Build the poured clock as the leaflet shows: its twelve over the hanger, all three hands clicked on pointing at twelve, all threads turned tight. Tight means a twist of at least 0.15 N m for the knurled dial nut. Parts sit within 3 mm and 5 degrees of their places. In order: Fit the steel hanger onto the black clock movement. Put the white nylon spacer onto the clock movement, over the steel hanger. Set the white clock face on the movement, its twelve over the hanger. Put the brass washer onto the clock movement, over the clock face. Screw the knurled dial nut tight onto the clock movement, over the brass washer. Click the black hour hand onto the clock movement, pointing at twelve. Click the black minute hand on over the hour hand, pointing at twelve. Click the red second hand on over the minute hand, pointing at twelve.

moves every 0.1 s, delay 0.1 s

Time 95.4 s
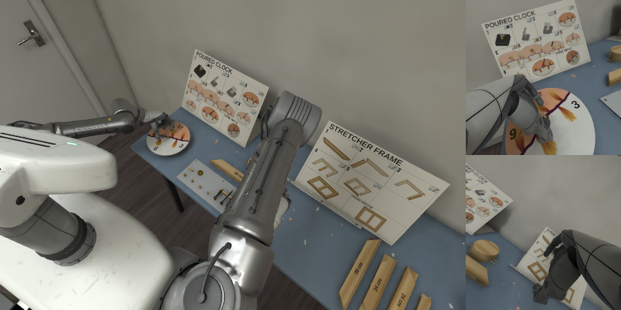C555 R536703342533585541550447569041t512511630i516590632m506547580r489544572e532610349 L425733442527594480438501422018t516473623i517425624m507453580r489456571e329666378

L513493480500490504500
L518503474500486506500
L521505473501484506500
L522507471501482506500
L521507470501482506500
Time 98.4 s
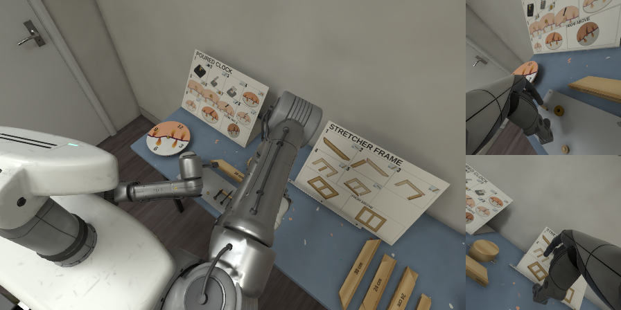C555 R537703342532585541550447569041t512511630i516590632m506547580r489544572e532610349 L458740396500600500534500406019t516474623i517424624m507453580r489456571e384712355

L511514505
L512517505
L508516503
L503511501
L500505499
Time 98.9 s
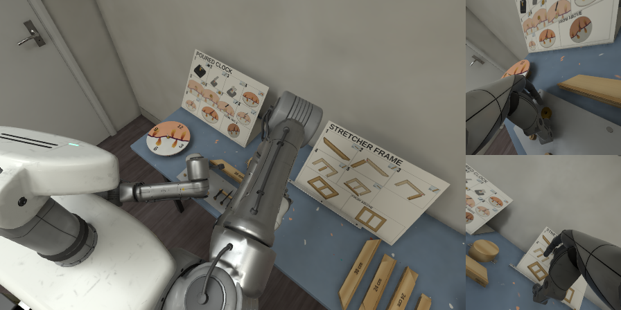C555 R537703342532585541550447569041t512511630i516590632m506547580r489544572e532610349 L463748399499600500535500406019t516474623i517424624m507453580r489456571e388713355

hold
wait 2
L499501499t501496500i501503501
Lt501494500i501504501
L500502499i501505501
L500502498t501495500i500505500
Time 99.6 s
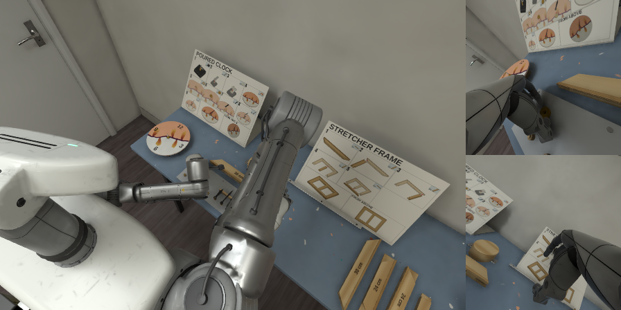C555 R537703342532585541550447569041t512511630i516590632m506547580r489544572e532610349 L463748399500600500535500406013t516470623i518427623m507453580r489456571e387713355

Lt501495500i500505500
Lt501495500i500504501
Lt500499499i500501500
Lt500497499i500503499m500500499r500500498
Lt500496498i501504498m500500496r500500497
Lt500495499r500500497
